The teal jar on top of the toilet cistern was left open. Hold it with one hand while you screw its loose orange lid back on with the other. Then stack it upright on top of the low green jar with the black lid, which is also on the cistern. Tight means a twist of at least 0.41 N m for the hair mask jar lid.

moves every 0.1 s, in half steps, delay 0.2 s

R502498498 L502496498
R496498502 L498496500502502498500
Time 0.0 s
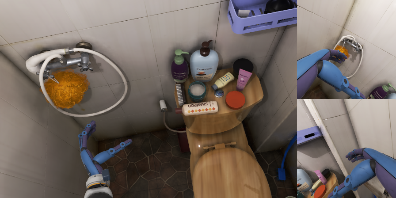C563 R610720326441537571574489567116t515473639i523611642m506611642r489611637e649793190 L441694320542533584589501455116t515527639i523389642m506389642r489389637e433777194

R488498505500502500500 L494494504506504496500
R471502514498504500500t500501500i500499500m500499500r500499500e466504522 L483492509511510491500i500501500
R452506525496508498500i500499500e481498539 L471488516517518485500
R431508538494510498500t500502501r500498500e472494556 L458484525525524480500t500498501i500501500m500501500r500501500
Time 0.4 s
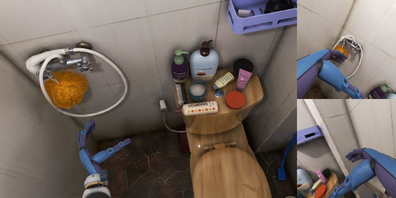C563 R608721327442538572574489566116t515473639i523611642m506611642r489611637e647793191 L441693321545530584588500453116t515527639i523389642m506389642r489389637e433778193

R415510546492512495500t500503502i500495500m500492500r500493500e465490570 L450482531532528474500t500493502i500503501m500502500r500502500
R406512552492512495500i500496500m500496500r500496500e469484580 L450490535536532470500t500499500i500501500m500501500
R406512552494514498500t500502501i500498500m500499500r500499500e480478587 L455504539536534470500t500494502i500505500m500504500
R406514552494514498500t500502501m500501500r500501500e480474589 L469532540534530470500t500503499i500500499m500501500r500501500
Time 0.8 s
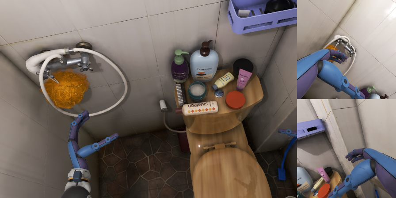C563 R592724336448543574579490560116t515475640i523607642m506606642r489607637e640792203 L432689327564505577577497436116t515522640i523391643m506390642r489390637e432778190

R404516556492514495500t500504501i500496500m500497500r500497500e482466597 L493572540532526474500e529520490
R402520556492514497500t500502501i500497500r500497500e477462599 L518604537523520480500t500503499i500498500e562536496
R402522556494514498500t499500500i500499500m500499500r500499500e475456599 L536616530515512487500
R400524555494514498500t500501500i500499500m500499500r500499500e481444605 L547614521509506493500
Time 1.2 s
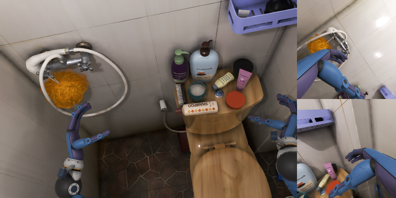C563 R571728349458547577585491552110t515480641i523604642m506604642r490605637e636787222 L428699335577475559561500421116t515524640i523392642m506392642r489391637e431778187

R400526555494514498500t500501500i500499500e477438605 L551610515
R404528556496514498500i500499500m500499500r500498500e458442593 L553610514
R404530556496514498500i500499500m500499500r500499500e423458567 L553612510500500500500
R404530556496514498500t500501500r500498500e399468547 L556610508e547520479
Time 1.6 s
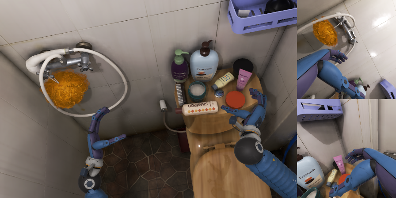C563 R550735362468551580590491542108t515481641i523603642m506603642r490604637e631775244 L437724340578468554557502418116t515524640i523392642m506392642r489391637e449787186

R404528554494512500500t500506502i500497501m500498500e389470537 L560606504e516512467
R413526548496512500500t500501500i500499500m500499500e398468529 L560606498t500499500i500501500m500501500r500501500e510510465
R429520539498510500500t500503501i500499500r500499500e414470524 L565604494e518510469
R448514529498508500500t500508502i500495500m500498500e437472520 L569602491498498502500m500502500r500502500e514508467
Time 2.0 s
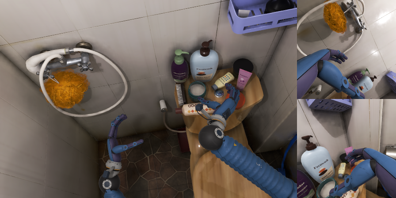C563 R530742375477554581594491532103t515483642i523601643m506602642r490602637e612767256 L449748341578468554557502418116t515524640i523392642m506392642r489391637e460791181

R467510518498506500500t500499499i500500499m500499500e465476520 L573598485496496504500i500501500e526512466
R483502509t500501500i500499500m500499500e485480517 L574592479496496506500t500499501r500502500e554516472
R496500504t500495498i500502500 L576590477494496506500i500501500m500501500r500501500
Rt500497499 L572580477494496504500i500501500m500501500r500501500
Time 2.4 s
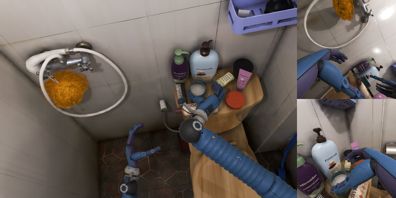C563 R519746381483555582596491526098t515487643i523599642m506600642r490601637e598761261 L464771339577470556559501419115t515523640i523393642m506394642r490393637e465794173

L562570478496498504500i500501500
L547550483498498504500
L531532490
R500496498 L516516493
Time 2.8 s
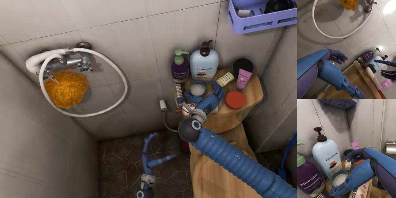C563 R519746381482555582596491527102t515483641i523600642m506600642r490601637e598760262 L478788335576474559561500421113t515522641i523394642m506394642r490394637e480797167

L506504496
hold
hold
hold
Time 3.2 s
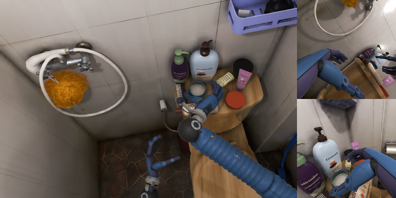C563 R519746381482555582596491527103t515483641i523600642m506600642r490601637e598760262 L481792334576475559561500421113t515522641i523394642m506394642r490394637e486797166

hold
R504494498 L502494498
L504492498
R504494498 L502492498
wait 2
R500502502t500501500m500499500r500499500
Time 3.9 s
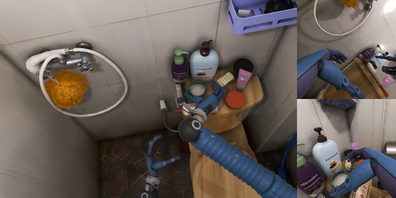C563 R519745381482555582596491527103t515483641i523600642m506600642r490601637e598760262 L481792333576475559561500421113t515522641i523394642m506394642r490394637e485797166

R498510506t500504501i500499500r500497500
R491524513t500510502i500495500m500497500
R489536519t500502500i500498500e495488512
R486540523t500502500i500499500m500499500r500499500e497482518
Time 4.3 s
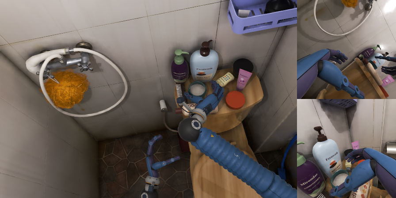C563 R519747382482555582596491527101t515484641i523600642m506600642r490600637e597760262 L481792333576475559561500421113t515522641i523394642m506394642r490394637e485797166

R488538523t500506501i500496500m500497500e499480520
R491528515498500500500t500498500i500499500m500499500e501480518
R497514510t500497499i500501500e503484516
R500506504m500501500e501490508
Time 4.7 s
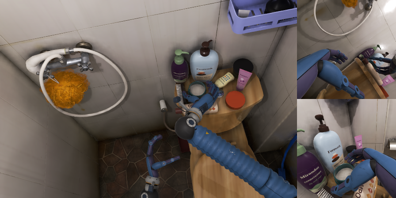C563 R516756387482555582596491527093t515489642i523596642m506597642r490598637e597757264 L481792334576475559561500421113t515522641i523394642m506394642r490394637e485797166

Ri500501500
R502494498
Rt500501500i500499500m500498500r500498500
Rt500502503i500496500m500495500r500495500
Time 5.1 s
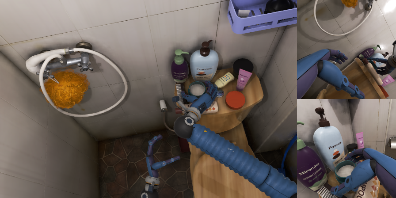C563 R515758388483555581596491526095t515487641i523597642m506597642r490598637e597755266 L481792333576475559561500421113t515522641i523394642m506394642r490394637e485797166

Rt500504500i500496500r500495500
Rt500502500i500496500m500495500r500495500
Rt500504498i500496500m500495500r500495500
Rt500503499i500496500m500495500r500495500
